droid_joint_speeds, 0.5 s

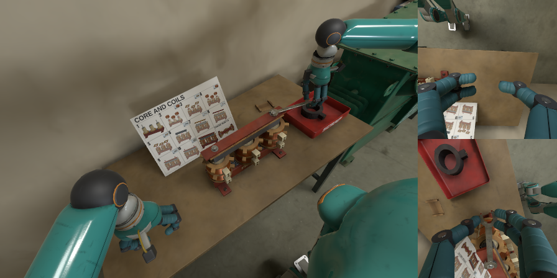R joints 91 75 -60 105 99 -97 -109, 468 -264 245, -1 0 -100, -95 32 2, 22, tips 0 -20 145, 12 20 146, -12 18 146. L joints 105 111 -77 123 110 -92 -54, 343 390 283, -2 1 -100, 1 100 1, 34, tips 0 26 129, 12 -25 131, -12 -25 130. Torso joints 451. Base. Camera 150 275 755, 60 -22 -77, -51 -84 -16

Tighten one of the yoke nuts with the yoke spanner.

[0.06, 0.07, -0.04, 0.36, 0.04, 0.06, 0.89, 0.94, 0.000, 0.000, 0.000, 0.000, 0.000, 0.000, 0.000, 0.000, 0.000, 0.01, 0.01, 0.01, 0.00, 0.00, -0.01, 0.00, 0.73, 0.000, 0.000, 0.000, 0.000, 0.000, 0.000, 0.000, 0.000, 0.000, -0.002, 0.000, 0.000, 0.000]
